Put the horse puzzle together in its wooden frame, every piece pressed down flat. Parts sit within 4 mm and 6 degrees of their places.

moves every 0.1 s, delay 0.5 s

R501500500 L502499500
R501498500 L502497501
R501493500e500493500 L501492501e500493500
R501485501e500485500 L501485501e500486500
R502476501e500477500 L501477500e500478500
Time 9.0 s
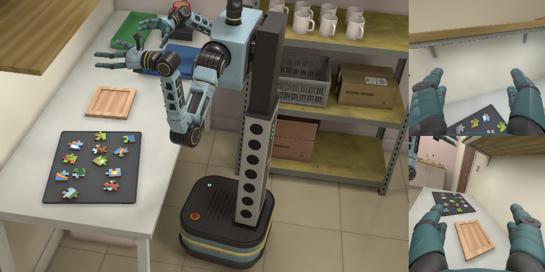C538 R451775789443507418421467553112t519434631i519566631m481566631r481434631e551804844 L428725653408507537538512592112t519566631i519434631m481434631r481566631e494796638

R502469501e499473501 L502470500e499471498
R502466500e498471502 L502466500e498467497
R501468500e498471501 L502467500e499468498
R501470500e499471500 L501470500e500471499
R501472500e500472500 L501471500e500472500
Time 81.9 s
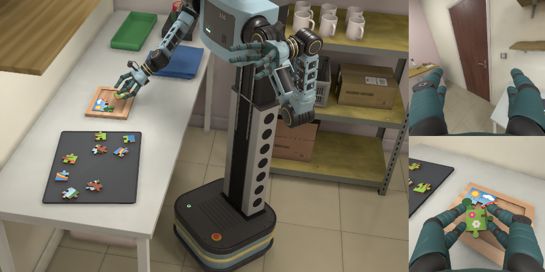C538 R420826751427559466458500591034t519475631i519525631m481527631r481473631e495756826 L536690583413507451452512587112t519566631i519434631m481434631r481566631e589760626

R496500492500475500500
R497500492500475500500
R497501492500475500500
R497502492500475500500e483503493
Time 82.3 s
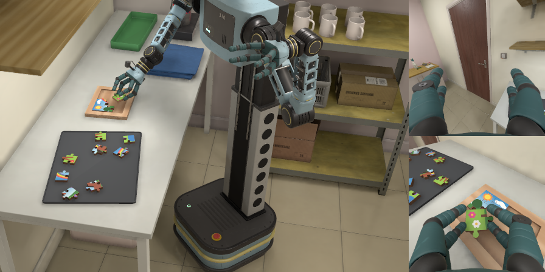C538 R420827748439559447434500575034t519475631i519525631m481527631r481473631e486749829 L536690583413507451452512587112t519566631i519434631m481434631r481566631e589760626

R497504492500475500500e483508490
R497506493500475499500
R498509494500478499500
R498510495500482499500
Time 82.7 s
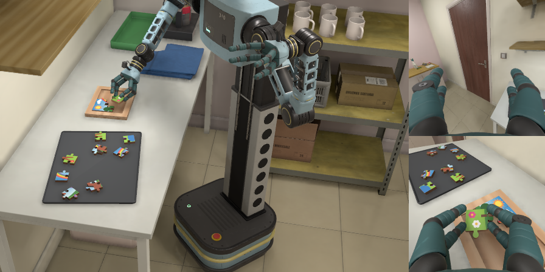C538 R419827744457559432416500554034t519475631i519525631m481527631r481473631e478745829 L536690583413507451452512587112t519566631i519434631m481434631r481566631e589760626

R499510496500487500500
R500509497500491500500
R500506498500495500500
hold
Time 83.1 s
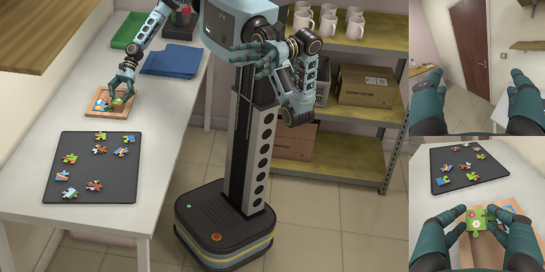C538 R418828741477559422404500528034t519475631i519525631m481527631r481473631e472747826 L536690583413507451452512587112t519566631i519434631m481434631r481566631e589760626

hold
hold
hold
hold
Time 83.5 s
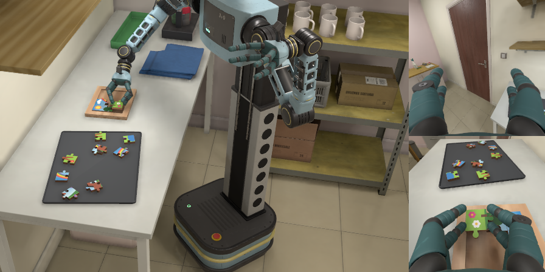C538 R418831740491559420401500511034t519475631i519525631m481527631r481473631e469751822 L535690583413507451452512587112t519566631i519434631m481434631r481566631e589760626

hold
R501499500
hold
hold
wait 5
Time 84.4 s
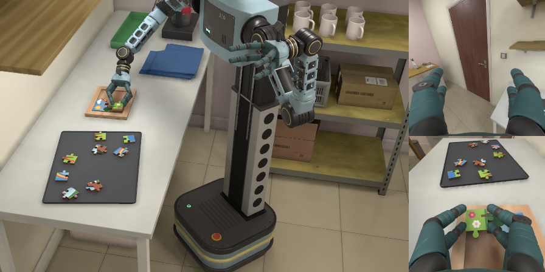C538 R418832739493559419400500509034t519475631i519525631m481527631r481473631e469752821 L536690583413507451452512587112t519566631i519434631m481434631r481566631e589760626

R501501499507502500500
R501502498512504500500
R502502498511505500500
R501502499507503500500
R501502500
R501503501
R501503501
R501504501
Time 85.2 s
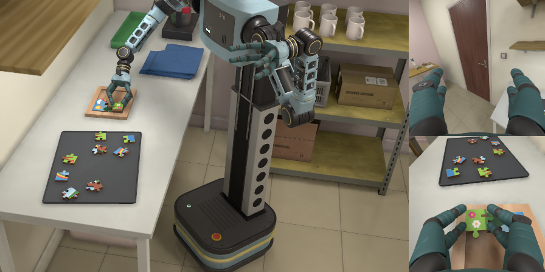C538 R418832739492563423401500511034t519475631i519525631m481527631r481473631e467750822 L536690583413507451452512587112t519566631i519434631m481434631r481566631e589760626

hold
hold
hold
R500500499t500494500i500506500m500466485r500534485
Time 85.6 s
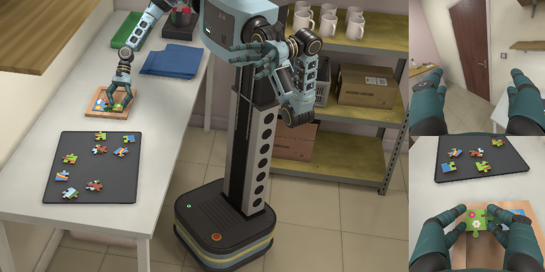C538 R418833739490568427401499513034t519475631i519525631m481527631r481473631e464747822 L536690583413507451452512587112t519566631i519434631m481434631r481566631e589760626

R500500499501500500500t500487500i500513500m500473489r500527489
Rm500475490r500525490
Rm500477490r500523490
Rm500479491r500522491
Rm500481492r500520492
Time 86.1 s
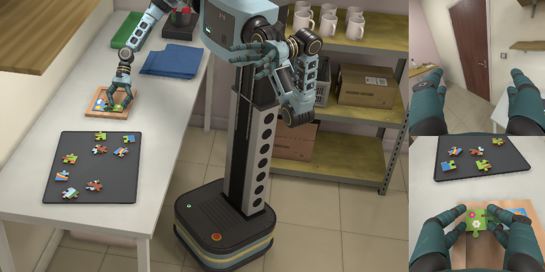C538 R418834739490568427401499513034t519475631i519525631m481527631r481473631e464748821 L536690583413507451452512587112t519566631i519434631m481434631r481566631e589760626

R501499500m500482494r500518494
R501498500m500484495r500516495
Rm500486496r500514496
Rm500487497r500512497
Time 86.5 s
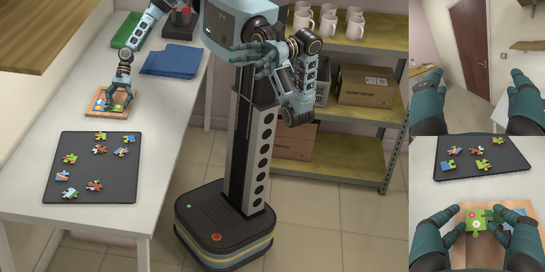C538 R418834738490569428401499513058t519463631i519536631m481527631r481473631e463748821 L536690583413507451452512587112t519566631i519434631m481434631r481566631e589760626

Rm500489497r500510497
Rm500491498r500508498
Rm500493499r500506499
Rm500495499r500505499
Rm500497500r500503500
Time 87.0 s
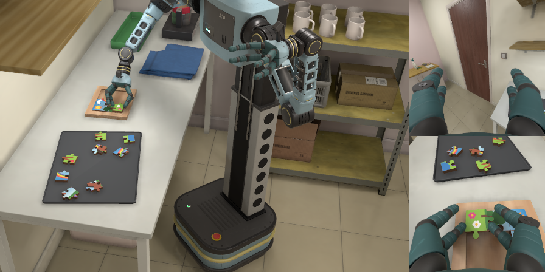C538 R418834738490569428401499513060t519462631i519538631m481528630r481473630e463747821 L536690583413507451452512587112t519566631i519434631m481434631r481566631e589760626

Rm500498500r500501500
Rm500500501r500499500
Rm500502501r500498501
Rm500503501r500497501
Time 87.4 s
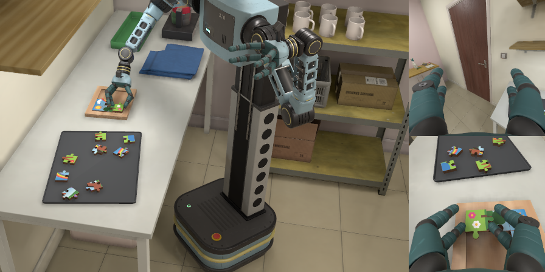C538 R418834738490569428401499513060t519462631i519538631m481528630r481472630e463747821 L536690583413507451452512587112t519566631i519434631m481434631r481566631e589760626

Rm500505500r500495501
Rm500507500r500493500
Rm500506500r500494500
R496498500
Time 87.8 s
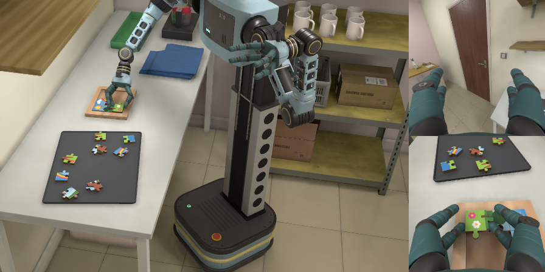C538 R418834738490569428401499513060t519462631i519538631m481529631r481471630e463747821 L536690583413507451452512587112t519566631i519434631m481434631r481566631e589760626

R487495498500500502500
R479494496500500503500
R474497495501500504500m500501500r500499500
R477501496
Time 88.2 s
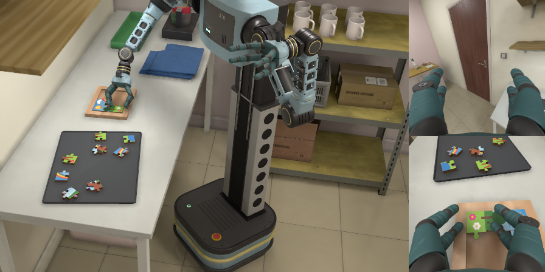C538 R418834738490569428401499513060t519462631i519538631m481535631r481465631e463747821 L536690583413507451452512587112t519566631i519434631m481434631r481566631e589760626

R485506497
R494506498
R499505500
hold
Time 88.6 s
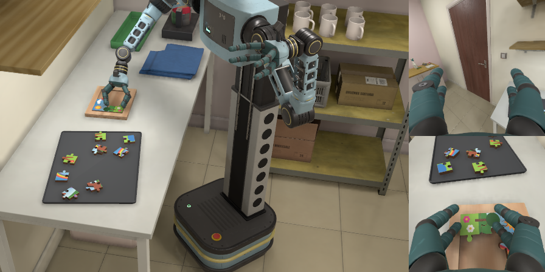C538 R414833737489568428401497513060t519462631i519538631m481537631r481463631e462748820 L536690583413507451452512587112t519566631i519434631m481434631r481566631e589760626

hold
hold
R500497501499500498500
R499492500499500496500
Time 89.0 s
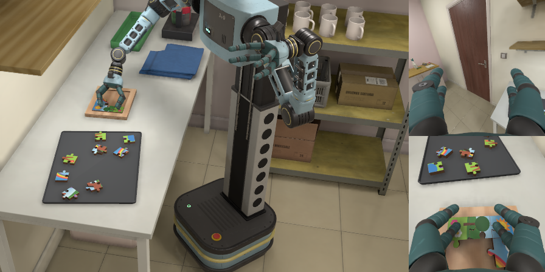C538 R409834736487569428401495513060t519462631i519538631m481538631r481461631e461751817 L536690583413507451452512587112t519566631i519434631m481434631r481566631e589760626

R499488496499501496500r500500501
R500486490499501498500
R500486479498502499500
R500487468498503500500
R499489453497504500500e486506484
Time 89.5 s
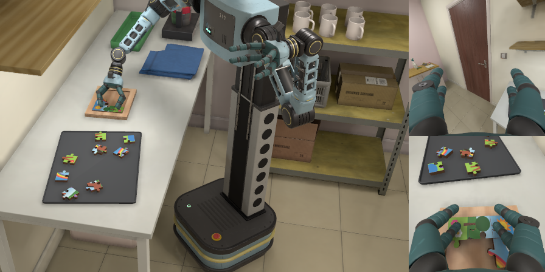C538 R409834736488569428401496513060t519462631i519538631m481538631r481462631e461751817 L536690583413507451452512587112t519566631i519434631m481434631r481566631e589760626

R499491441496505501500e482511476
R498493433496506501500e481515469
R499494429496506502500e483520464
R499496429496507502500
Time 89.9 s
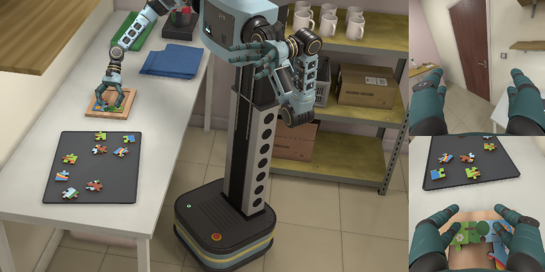C538 R408830733490568428401500514060t519462631i519538631m481538631r481462631e459749817 L535690583413507451452512587112t519566631i519434631m481434631r481566631e589760626

R499499429495507502500
R499503429496507501500
R499507430496507501500
R499510438497506501500
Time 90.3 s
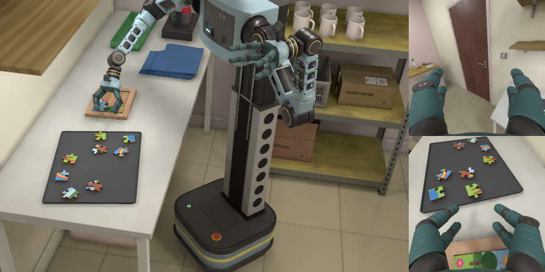C538 R408828716486566426402500519060t519462631i519538631m481538631r481462632e455753810 L536690583413507451452512587112t519566631i519434631m481434631r481566631e589760626

R499511449497506501500
R500511464
R501510477
R501508489
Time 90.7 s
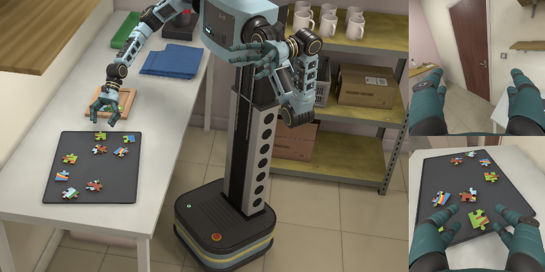C538 R408827693479562424404500526060t519462631i519538631m481538631r481462632e452762796 L536690583413507451452512587112t519566631i519434631m481434631r481566631e589760626

hold
hold
hold
hold
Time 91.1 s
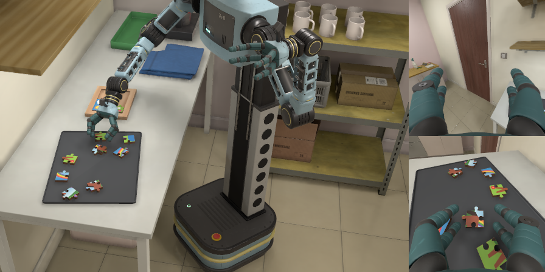C538 R408830674475559424405500532060t519462631i519538631m481538631r481462632e455770780 L536690583413507451452512587112t519566631i519434631m481434631r481566631e589760626

hold
R500505503499501500500t500504500i500497500m500497500r500503500
R500511504i500494499m500494499r500506499
R500515504t500503500i500497500m500497500r500503500
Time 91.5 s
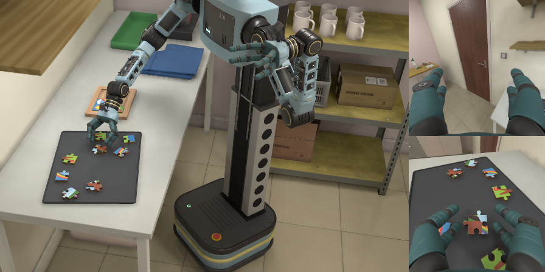C538 R409832671474559424405500533060t519462631i519538631m481538631r481462632e456772776 L536690583413507451452512587112t519566631i519434631m481434631r481566631e589760626

R500515503t500505499i500493499m500493499r500507499
R500512502t500500499i500501500m500501500r500499500
R500509502t500499500r500499500
hold
hold
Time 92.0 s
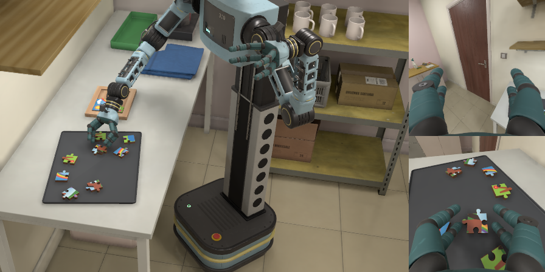C538 R408834671473559424406500533053t519465631i519534631m481534631r481465631e457772776 L536690583413507451452512587112t519566631i519434631m481434631r481566631e589760626

hold
hold
Rt500505500i500495500m500495500r500505500
hold
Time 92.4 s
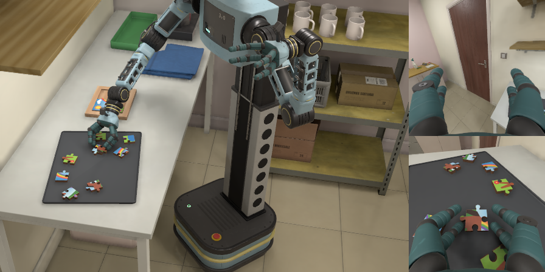C538 R408838672473559424406500534052t519466631i519534631m481534631r481466631e456772774 L536690583413507451452512587112t519566631i519434631m481434631r481566631e589760626

Rt500505500
Rt500505500i500495500m500495500r500505500
Rt500505500i500495500r500505500
Rm500496500r500505500
Rt500502499i500497499m500496499r500505499
Rt500506498i500491498m500489498r500512497
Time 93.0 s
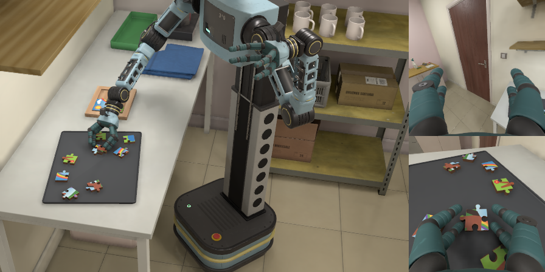C538 R408839672473559424406500534047t519468631i519532631m481532631r481468631e456771774 L536690583413507451452512587112t519566631i519434631m481434631r481566631e589760626

R500498501t500510497i500484495m500482495r500519494
R501493501t500510497i500484495m500480495r500520494
R501486503t500495502i500506502m500497500r500502500
R501480507r500502501
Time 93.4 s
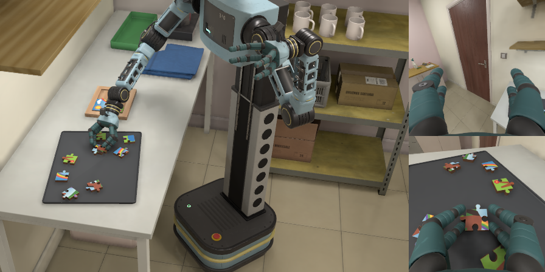C538 R408839672473559424406500533037t519474631i519527631m481529631r481471631e456771774 L536690583413507451452512587112t519566631i519434631m481434631r481566631e589760626

R500478515500499501500m500496501
R500478525499498501500m500495500r500504500
R501480538499496500500m500494500r500505500
R502483550499495500500r500506499e487472549
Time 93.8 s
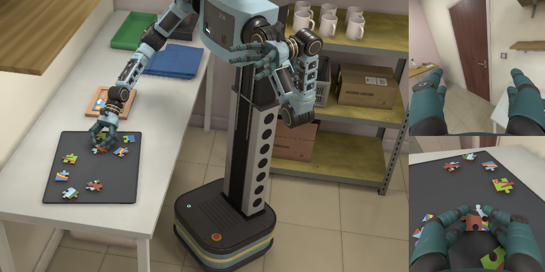C538 R408838672473559424406500533015t519483628i519514627m481528631r481473631e456772774 L536690583413507451452512587112t519566631i519434631m481434631r481566631e589760626

R502487559500494500500m500493499r500507499e485463552
R502490564500494500500
R502494566500494500500r500508498
R502496567500494499500m500492498r500509498
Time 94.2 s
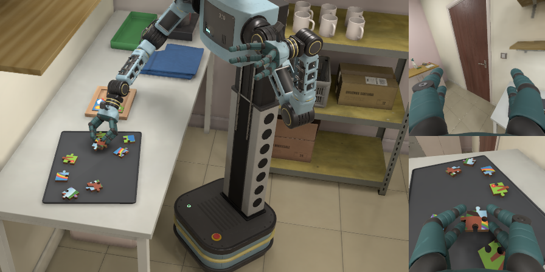C538 R408832675473559424406500533034t519475631i519524631m481528632r481471632e457771780 L536690583413507451452512587112t519566631i519434631m481434631r481566631e589760626

R502497566500494500500
R501498566499494500500m500491498r500509498
R501499566499494500500r500510498
R501502566499494500500m500490498
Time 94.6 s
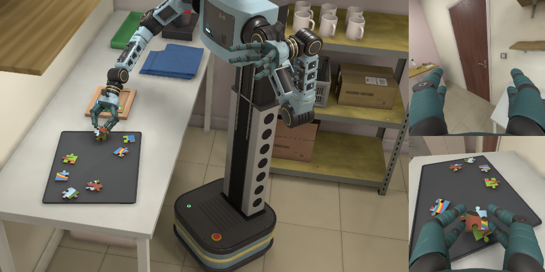C538 R408827692478558422404500527035t519474631i519525631m481528632r481471632e452761796 L536690583413507451452512587112t519566631i519434631m481434631r481566631e589760626

R501504566500494501500m500490497r500511497
R501506566500494501500m500489497
R501508562500495500500r500512497
R501509555499495500500
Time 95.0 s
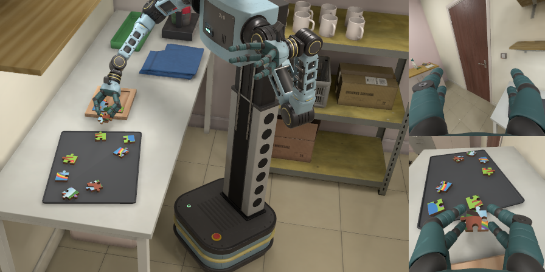C538 R408826713483559421402500521035t519474631i519525631m481528632r481472632e456755810 L536690583413507451452512587112t519566631i519434631m481434631r481566631e589760626

R501510543m500488497r500512497
R501510530500498500500r500513497
R501508518500499500500m500487497
hold
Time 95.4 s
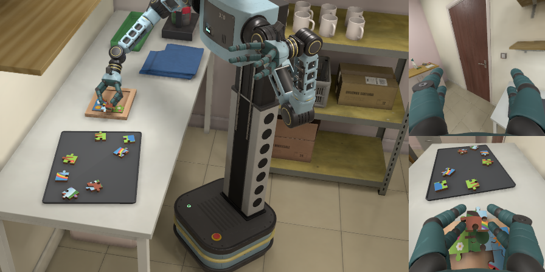C538 R408827734488559420401500514035t519474631i519525631m481528631r481472631e464752818 L536690583413507451452512587112t519566631i519434631m481434631r481566631e589760626

R501502504m500486496r500514496
hold
Rm500485496r500515496
hold
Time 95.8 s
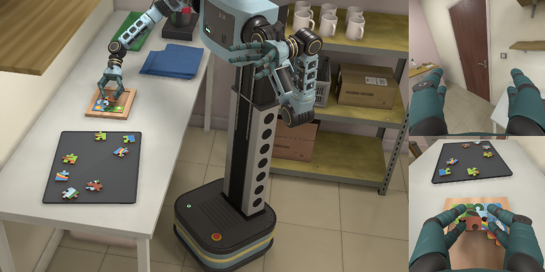C538 R407830750492558419400500510035t519474631i519525631m481528631r481472631e467752820 L536690583413507451452512587112t519566631i519434631m481434631r481566631e589760626

R501499501499500500500r500516496
R501501501495500501500m500484496
R502503501491501502500
R502504501491501502500r500517496
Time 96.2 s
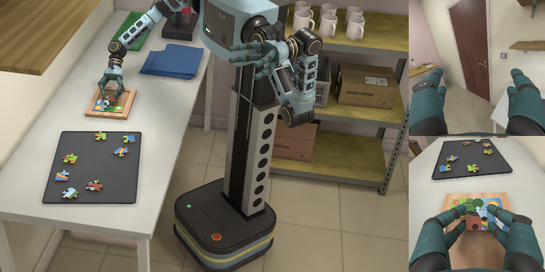C538 R408832752493558419400500509035t519474631i519525631m481528631r481472631e467753820 L536690583413507451452512587112t519566631i519434631m481434631r481566631e589760626

R502503501m500483496
R501502501r500518495
R501502500m500482496
R501503500m500482495
R501503500r500519495
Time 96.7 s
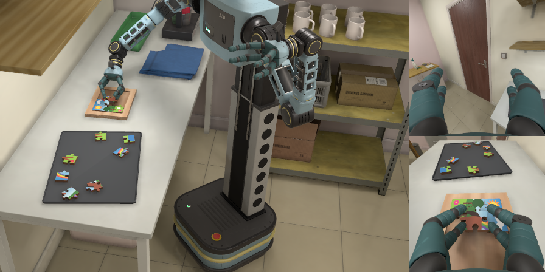C538 R408832752492555417400500509035t519474631i519525631m481528631r481472631e469755819 L536690583413507451452512587112t519566631i519434631m481434631r481566631e589760626

Rm500481495
hold
Rr500520495
Rm500480494r500520494
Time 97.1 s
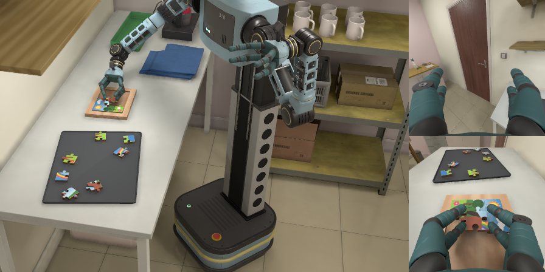C538 R408833752491550414401500510035t519474631i519525631m481528631r481473631e470758818 L536690583413507451452512587112t519566631i519434631m481434631r481566631e589760626

hold
Rm500479494r500521494
R500500500t500488500i500513500m500492497r500508497
R500500500501500500500m500494497r500506497
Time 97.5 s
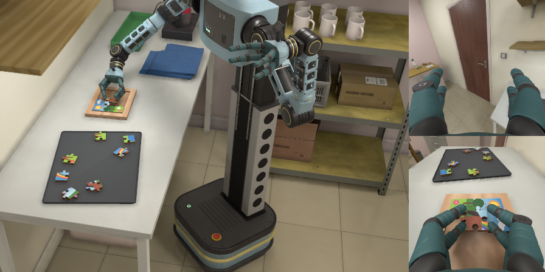C538 R408834752491550414401500510035t519474631i519525631m481527631r481473631e470758817 L536690583413507451452512587112t519566631i519434631m481434631r481566631e589760626

Rt500490500m500496498r500504498
Rm500498499r500502499
Rm500499499r500501499
Rm500501500r500499500
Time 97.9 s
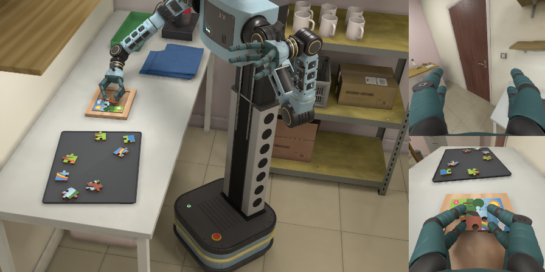C538 R408834752491551414401500510035t519474631i519525631m481527631r481473631e470758817 L536690583413507451452512587112t519566631i519434631m481434631r481566631e589760626

R500499500m500503500r500498500
R500498500m500504500r500496500
Rm500506500r500494500
Rm500507501r500493501
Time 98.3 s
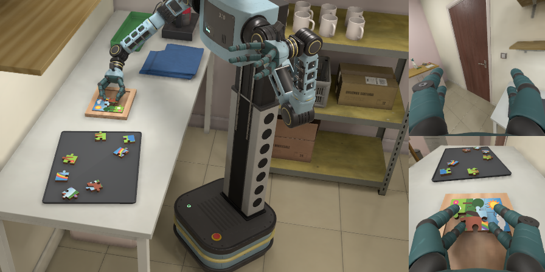C538 R408834752491551415401500510059t519462631i519538631m481529630r481471630e470758817 L536690583413507451452512587112t519566631i519434631m481434631r481566631e589760626

hold
hold
Rr500498500
hold
R501498501
